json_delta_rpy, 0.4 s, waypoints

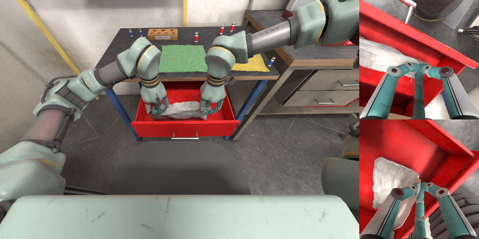R 439 -134 768, 0 0 -100, -100 0 0, 0, tips 0 -6 148, 8 6 149, -6 6 148. L 436 82 768, 0 0 -100, -83 56 1, 1, tips 0 8 144, 8 -2 143, -8 -6 145. Base. Head 0 55. Camera 98 -17 1189, 57 1 -82, 0 -100 -1

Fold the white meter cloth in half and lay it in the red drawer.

{"right": {"position": {"x": 12.7, "y": 8.4, "z": -16.5}, "rotation": {"roll": 0.1, "pitch": -1.1, "yaw": 0.8}, "grip": 0.12, "thumb": {"thumb_x": 0.0, "thumb_y": 19.3, "thumb_z": -11.3}, "index": {"index_x": -22.7, "index_y": -15.2, "index_z": -16.9}, "middle": {"middle_x": 21.5, "middle_y": -15.2, "middle_z": -16.4}}, "left": {"position": {"x": 6.5, "y": 8.0, "z": -18.1}, "grip": 0.00, "thumb": {"thumb_x": 0.0, "thumb_y": -10.0, "thumb_z": -5.7}, "index": {"index_x": -13.1, "index_y": 5.4, "index_z": -8.2}, "middle": {"middle_x": 13.7, "middle_y": 9.4, "middle_z": -10.0}}}
